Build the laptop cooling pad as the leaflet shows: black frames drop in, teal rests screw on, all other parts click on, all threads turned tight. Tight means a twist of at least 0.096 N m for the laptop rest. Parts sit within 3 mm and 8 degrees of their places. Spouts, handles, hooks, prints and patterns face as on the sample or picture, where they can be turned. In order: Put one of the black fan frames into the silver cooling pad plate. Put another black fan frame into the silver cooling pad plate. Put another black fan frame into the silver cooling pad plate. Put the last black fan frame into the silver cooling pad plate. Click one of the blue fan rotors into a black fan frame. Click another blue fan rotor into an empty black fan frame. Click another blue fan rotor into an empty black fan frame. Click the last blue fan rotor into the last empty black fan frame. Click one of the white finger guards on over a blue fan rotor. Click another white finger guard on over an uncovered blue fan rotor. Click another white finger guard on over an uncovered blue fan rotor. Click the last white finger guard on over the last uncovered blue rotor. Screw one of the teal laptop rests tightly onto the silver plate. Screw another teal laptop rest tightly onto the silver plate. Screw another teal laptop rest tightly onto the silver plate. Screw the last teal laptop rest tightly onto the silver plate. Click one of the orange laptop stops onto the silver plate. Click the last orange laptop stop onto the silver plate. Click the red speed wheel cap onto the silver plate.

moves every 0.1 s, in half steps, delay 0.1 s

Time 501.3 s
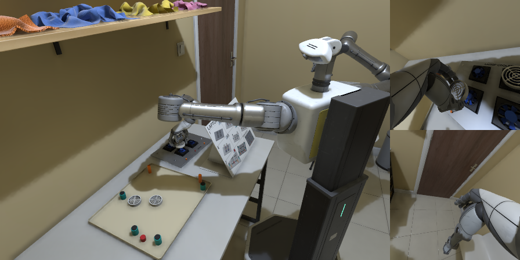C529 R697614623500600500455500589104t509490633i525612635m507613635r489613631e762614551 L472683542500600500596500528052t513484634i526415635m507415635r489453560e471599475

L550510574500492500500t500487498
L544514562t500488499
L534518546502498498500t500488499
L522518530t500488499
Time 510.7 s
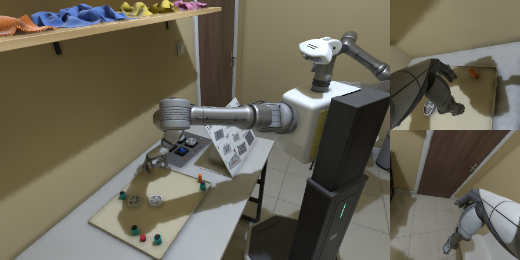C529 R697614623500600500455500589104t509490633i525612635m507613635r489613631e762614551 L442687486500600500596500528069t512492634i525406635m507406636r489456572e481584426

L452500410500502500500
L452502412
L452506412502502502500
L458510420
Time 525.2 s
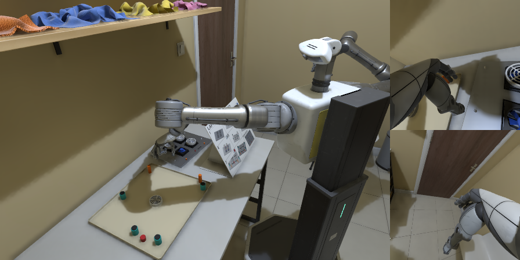C529 R697614623500600500455500589104t509490633i525612635m507613635r489613631e762614551 L451687515499600500598501518070t512492634i526406636m507406636r489456572e473593447

L494500398500516498500
L494500398500516498500
L494498398500516500500
L494498398500514500500
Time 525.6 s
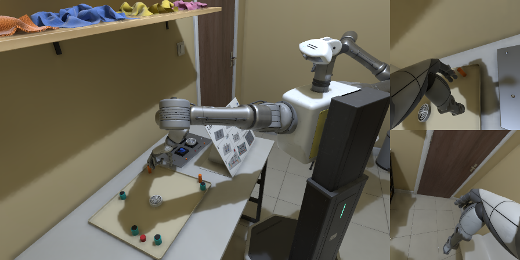C529 R697614623500600500455500589104t509490633i525612635m507613635r489613631e762614551 L449687493500600500600500506070t512492634i526406636m507406636r489456572e480585427

L494500398500514500500
L494502400500514500500e548466442
L494502400500514500500
L494506402500512500500
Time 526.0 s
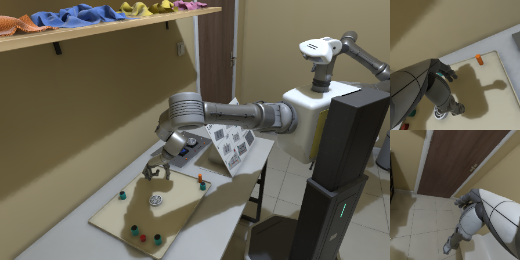C529 R697614623500600500455500589104t509490633i525612635m507613635r489613631e762614551 L448688471500600500600500494070t512492634i526406636m507406636r489456572e490576413

L496510410500508500500
L496514422500506500500
L496516442500504500500
L498518460500502500500
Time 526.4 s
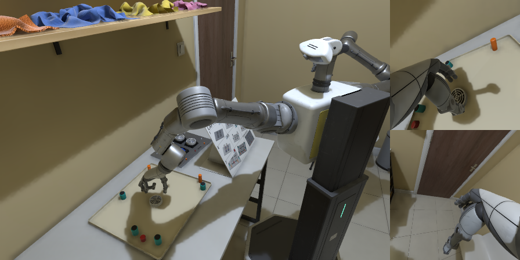C529 R697614623500600500455500589104t509490633i525612635m507613635r489613631e762614551 L447690452500600500599500488070t512492634i526406636m507406636r489456572e498570406

L500518476
L500516490
L500510498
L502506498
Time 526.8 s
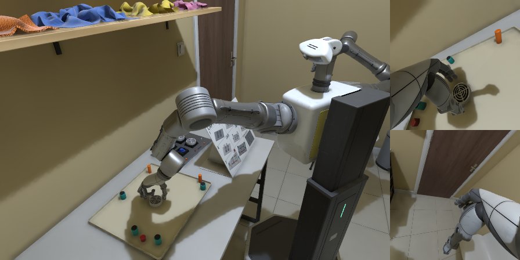C529 R697614623500600500455500589104t509490633i525612635m507613635r489613631e762614551 L446694448500600500599500487070t512492634i526406636m507406636r489456572e498571406

hold
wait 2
L500498500
L500500500
L502506498
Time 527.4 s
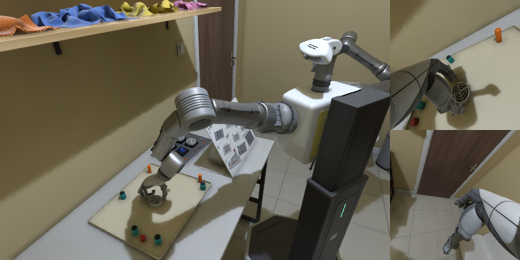C529 R697614623500600500455500589104t509490633i525612635m507613635r489613631e762614551 L446695448500600500599500487070t512492634i526406636m507406636r489456572e497571407

L502514498
L500516498
L500514498
L502512498
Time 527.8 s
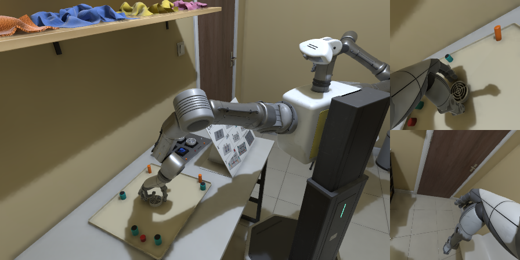C529 R697614623500600500455500589104t509490633i525612635m507613635r489613631e762614551 L446697448500600500599500487070t512492634i526406636m507406636r489456572e495573408

L502508498
hold
L500500498
hold
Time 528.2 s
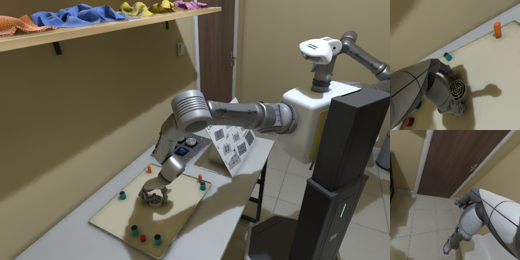C529 R697614623500600500455500589104t509490633i525612635m507613635r489613631e762614551 L446700448500600500599500487070t512492634i526406636m507406636r489456572e494574409

hold
Lm500502500
Lt501496500i500503500m500505500
Lt501493500i500507500m500509500
Lt502490500i500510500m500511500
Lt502491500i500510500m500505500
Lt501497500i500504500m500504500
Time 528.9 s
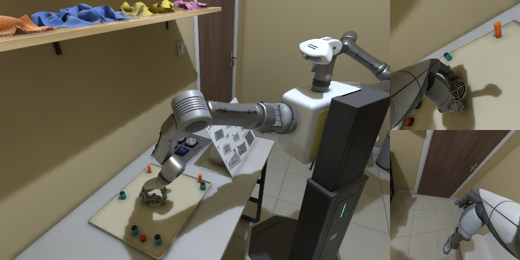C529 R697614623500600500455500589104t509490633i525612635m507613635r489613631e762614551 L446700448500600500599500487057t513486634i526412636m507414636r489456572e494574409

Lt500500499m500502499
Lt500496499i500502499m500504499r500500499
Lt501490499i499505499m500505498r500500497
Lt501487499m500506499
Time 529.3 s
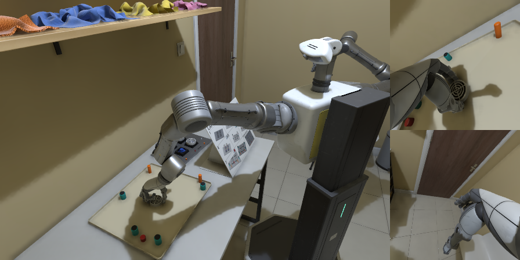C529 R697614623500600500455500589104t509490633i525612635m507613635r489613631e762614551 L446700448500600500599500487054t513486634i526416636m507416635r489456571e494574409

Lt501488499r500500497
Lt501488499i500506499m500507499r500500497
L502496500t501488499r500500497
L502482500t501488499r500500497
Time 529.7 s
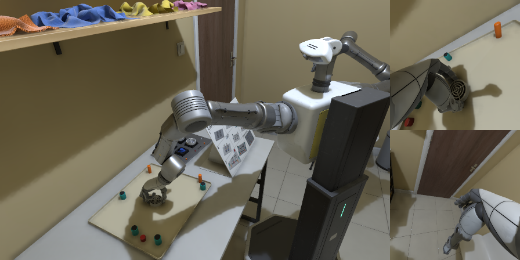C529 R697614623500600500455500589104t509490633i525612635m507613635r489613631e762614551 L446700448500600500599500487052t513485634i525416635m507417635r489456568e494574409

L502466504t501488499r500500497
L502452522t501487499r500499497
L502446542500496500500t501487499r500499497e518486488
L504450566500494500500t501487499r500499497
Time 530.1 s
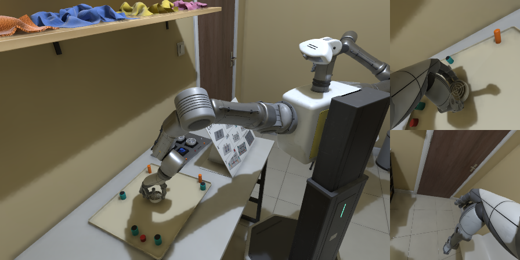C529 R697614623500600500455500589104t509490633i525612635m507613635r489613631e762614551 L446693450500600500599500488052t513485634i526417635m507417635r489456564e497571407

L506460586500492500500t501488499r500499498
L510472598500490500500t501488499
L512482604502490500500t501488499r500498499
L514490604502490500500t501487499i499505500
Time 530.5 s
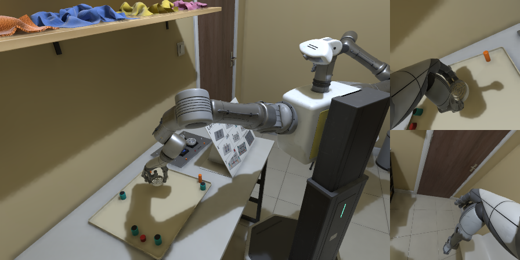C529 R697614623500600500455500589104t509490633i525612635m507613635r489613631e762614551 L448684468500600499600500494052t513485634i526417635m507417635r489455561e495572409

L518494602500490500500t501487499
L522496602500488500500t501487499
L526500602500488500500t501488498
L528500600500488500500t501488498
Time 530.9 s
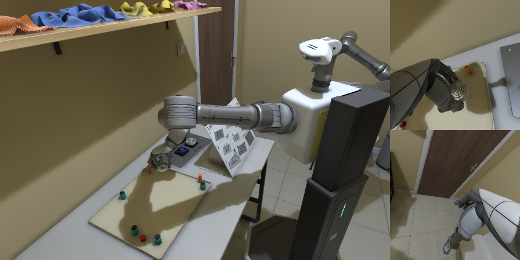C529 R697614623500600500455500589104t509490633i525612635m507613635r489613631e762614551 L451683491500600500600500503052t513485634i526416636m507417636r489453560e484581422

L532500598500488500500t501488498e458536594
L534500598500490500500t501488499e464534600
L536500598500490500500t501488499
L542504596500490500500t501488499
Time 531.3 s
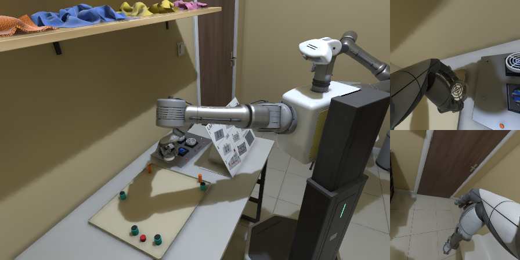C529 R697614623500600500455500589104t509490633i525612635m507613635r489613631e762614551 L458683513500600500599500511052t513485634i526416636m507417636r489453560e474589441

L542506594502492500500t501488499
L540510582502492500500t501488499
L536512570t501488499
L528516552500498502500t501488499
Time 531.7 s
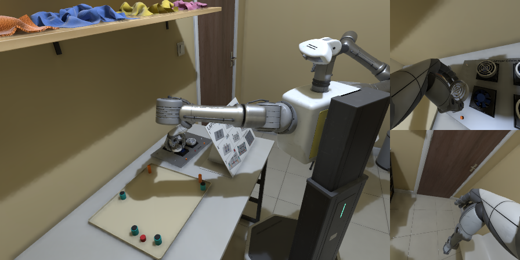C529 R697614623500600500455500589104t509490633i525612635m507613635r489613631e762614551 L467685534500600500598500519052t513485634i526416636m507417635r489453560e471597463

L520520534500498500500t501488499
L510518518t501488499
L504516506502500500500t501488499
L500510500t501488499
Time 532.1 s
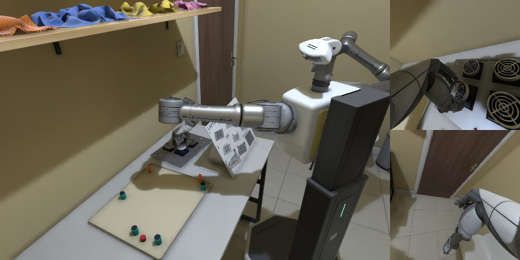C529 R697614623500600500455500589104t509490633i525612635m507613635r489613631e762614551 L472689543500600499598500520052t513485634i526416636m507417635r489453560e471602473

L500504498t501488499
Lt501488499
L500500498t501488499
Lt501488499
Lt501488499
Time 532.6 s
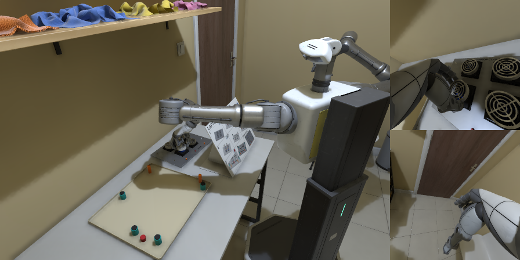C529 R697614623500600500455500589104t509490633i525612635m507613635r489613631e762614551 L472690543500600500598500520052t513485634i526416636m507417635r489453560e471603474

Lt501488498
L502502498t501488498
L502504498t501488499
L500508498t501488499
L500510498t501488499
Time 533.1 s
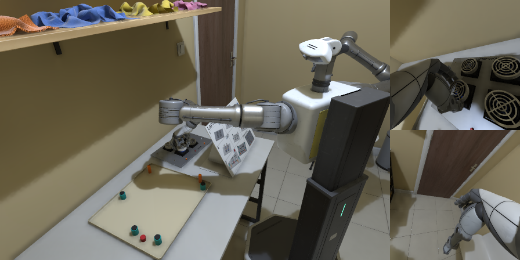C529 R697614623500600500455500589104t509490633i525612635m507613635r489613631e762614551 L472691543500600500598500520052t513485634i526416636m507417635r489453560e471604474

L500510498t501488499
L500508498t501488499
L500506498t501488499
L500504498t501488499
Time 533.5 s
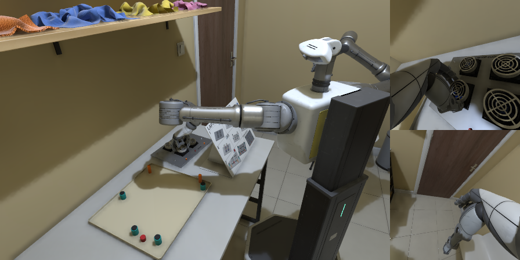C529 R697614623500600500455500589104t509490633i525612635m507613635r489613631e762614551 L472694543500600500598500520052t513485634i526416636m507417635r489453560e471605475

Lt501488499
L500500498t501488499
Lt501488499
Lt501488499
Lt501488499
Lt501488499
Lt500491499i500504499m500505499
Lt500497500i500501500m500502500
Lt500501500i500499500m500499500
hold
Lt500501500i500499500m500499500
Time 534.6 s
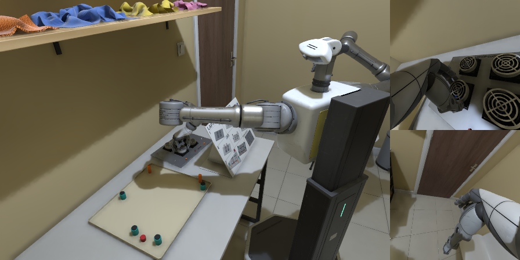C529 R697614623500600500455500589104t509490633i525612635m507613635r489613631e762614551 L472694543500600500598500520055t513487634i526415636m507416636r489453560e471605475

Lt500501500i500499500m500499500
L500498498t500503500i500497500m500497500
L502492498t499504500i500494500m500494500r500501503
L502484498t500503500i500495500r500503506
L500480500t500501500r500503507
L500482500t500499500r500502507
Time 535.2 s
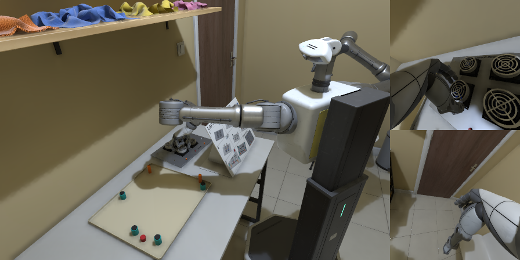C529 R697614623500600500455500589104t509490633i525612635m507613635r489613631e762614551 L472693543500600500598500520064t512490634i526410636m507410636r489454563e471604475

Lr500501505
hold
L500498498r500500502
hold
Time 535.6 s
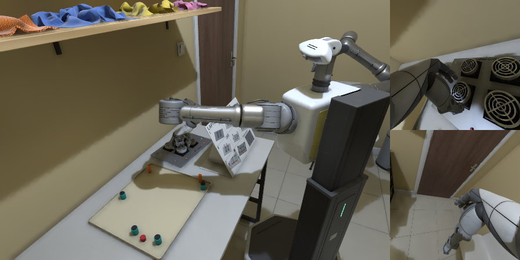C529 R697614623500600500455500589104t509490633i525612635m507613635r489613631e762614551 L472690543500600500598500520064t512489634i526409636m507409636r489457571e471603474

Lt500498500i500501500m500502500
Lt501495500i500505500m500506500
Lt501492500i500508500m500509500
Lt502490500i500510500m500506500
Lt501496500i500505500m500506500
Lt500497500i500504500
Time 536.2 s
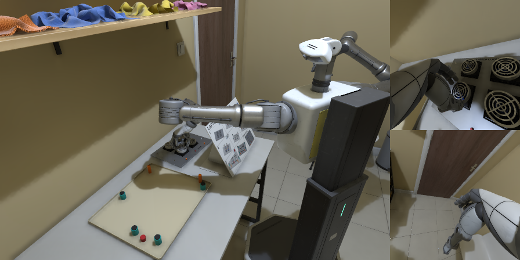C529 R697614623500600500455500589104t509490633i525612635m507613635r489613631e762614551 L472690543500600500598500520049t513482634i526417636m507417636r489457571e471603474

Lt500498499i500503499m500503499
Lt501484497i499509498m500508497r500500498
L500500498t500499500i500501500m500501500r500500501
L500504498t500495500i500503500m500503500r500500499
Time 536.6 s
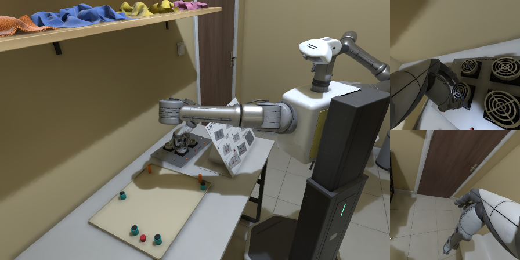C529 R697614623500600500455500589104t509490633i525612635m507613635r489613631e762614551 L472690543500600500598500520038t514476633i526423635m507422635r489457571e471603474

L500508498t499507501i500496501m500496501r500500501
L500510498t499504501
L500514498i500497501
L500520498t499505501i500496501m500498501
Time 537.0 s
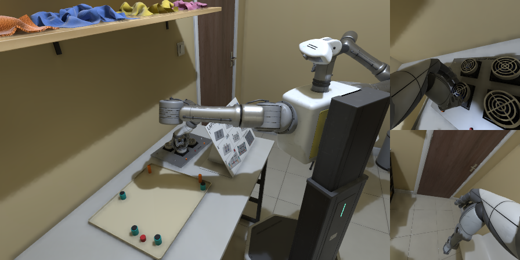C529 R697614623500600500455500589104t509490633i525612635m507613635r489613631e762614551 L472691543500600501598500520035t515474633i525424635m507422635r489457571e471604475

L500526496t499506501m500498501
L500528498t499507501i501496501m500498501
L500532498t499508501i501495500
L500534498t498509502i501495501
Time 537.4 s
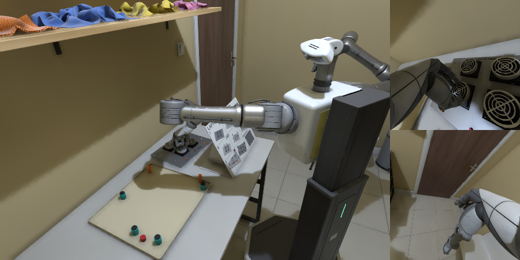C529 R698614623500600500455500589104t509490633i525612635m507613635r489613631e762614551 L472691543499600501598501520035t515474633i525423635m507421635r489457571e471604475

L500536498i501494501
Lt498510502m500498502
Lt498512502
Lt498513502i501494501m500498502
hold
L498532498t497516501i501491501m500496502
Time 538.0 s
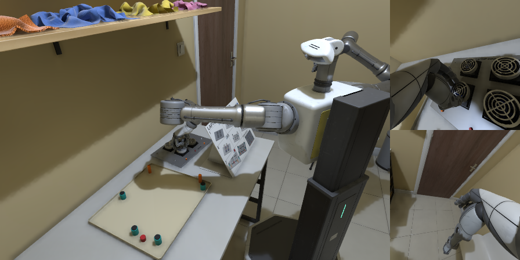C529 R698614623500600500455500589104t509490633i525612635m507613635r489613631e762614551 L472691543500600501598500520035t515473633i525423635m507421635r489457571e471604475

L500512498t497520501i502487501m500492502
L500490498t496522501i502486501m500491502
L500470498t499506500i500496500m500490503
L502460496500500500500t501493500i499504500m500496501
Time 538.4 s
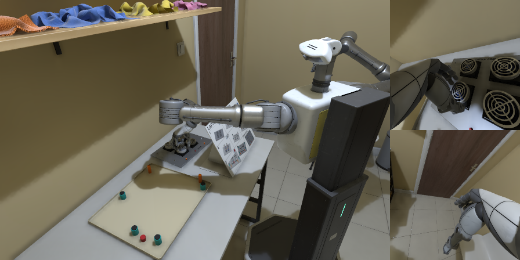C529 R697615624500600500455500589104t509490633i525612635m507613635r489613631e762614551 L472690544500600500598500520064t511493635i527410636m507414636r489457571e471604475

L504466494t502490500i499506500m500502499
L500480496t501492499m500504498
L498492498
hold
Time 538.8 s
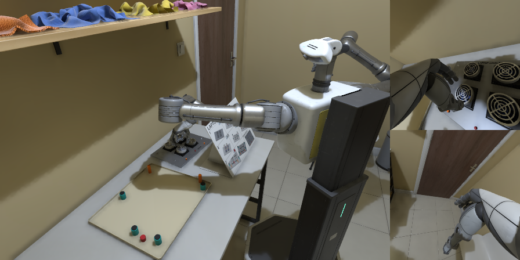C529 R697614623500600500455500589104t509490633i525612635m507613635r489613631e762614551 L472684543500600500598500520051t513483634i526415636m507415636r489457571e471601473

hold
hold
L492494484i500503499m500501500
L480490470500498500500t500497500i500506499m500505500
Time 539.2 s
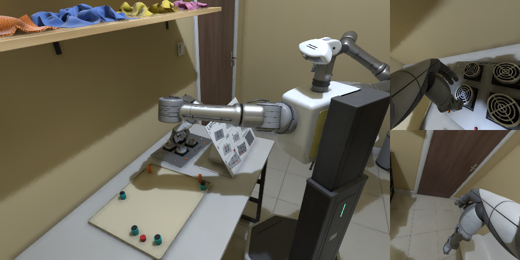C529 R697614623500600500455500589104t509490633i525612635m507613635r489613631e762614551 L472684543500600500598500520050t513482634i526416636m507416635r489457571e471600473

L466492454500492500500
L456494440500484500500t501496500i500504500m500505500
L446496426500476500500t501496500i500503500m500504500
L436496416500472500500
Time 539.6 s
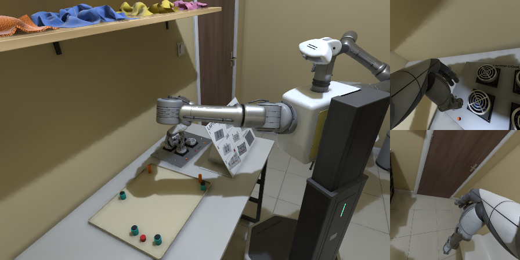C529 R697614623500600500455500589104t509490633i525612635m507613635r489613631e762614551 L464682532500600500596500528041t514479634i526422635m506421635r489457571e471598464

L434498410500468500500t500501500i500499500m501500500
L436498410500464500500t500491499i499504500m500505499r500500499
L436500412500464500500t500500501i500500501m501500500r500500501
L436500416500464500500t500497500i500501500m500502500r499500500
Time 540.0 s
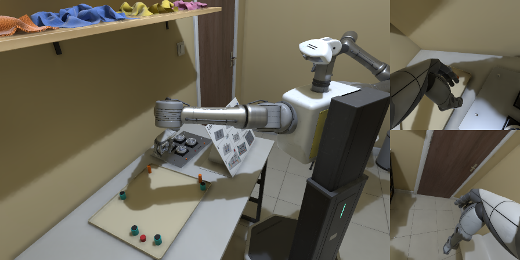C529 R697614623500600500455500589104t509490633i525612635m507613635r489613631e762614551 L449682513500600500586499552033t515474633i525424635m507425635r489457571e472594450

L438498418498462500500t500502500m500498500r500500501e508484468
L440498418498462502500t500501500m500499500
L440498418500464502500
L440500416500464500500
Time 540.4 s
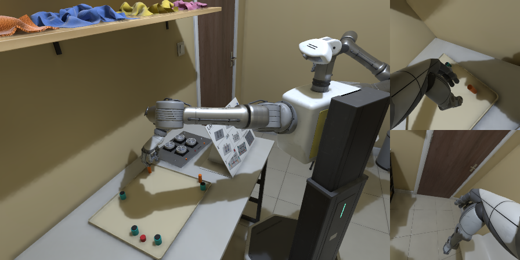C529 R697614623500600500455500589104t509490633i525612635m507613635r489613631e762614551 L435682495500600500568500574035t514475634i526424635m507424635r489457572e474591442

L438498414500464500500
L436500412500464502500
L436502412500466502500
L438506414498468500500
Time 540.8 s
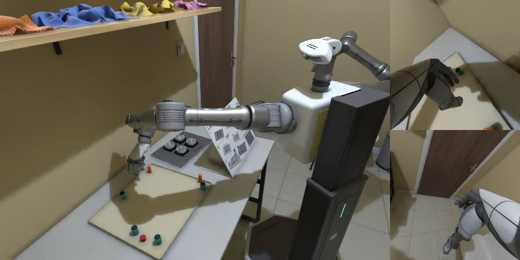C529 R697614623500600500455500589104t509490633i525612635m507613635r489613631e762614551 L421683476500600500545500589035t514476634i526424635m507424635r489457572e475591437

L444510422498474500500
L452512434500480502500
L464516448500488502500
L476518462500494502500
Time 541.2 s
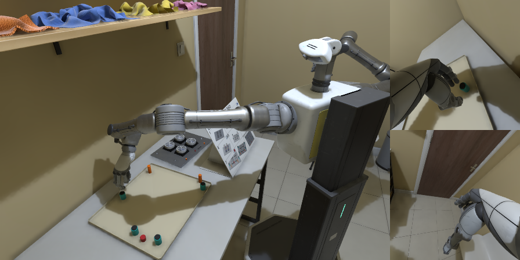C529 R697614623500600500455500589104t509490633i525612635m507613635r489613631e762614551 L409685460501600500528500596035t514476634i526424635m507424635r489457572e475594436

L486516480
L496514492
L500510498
L502504498
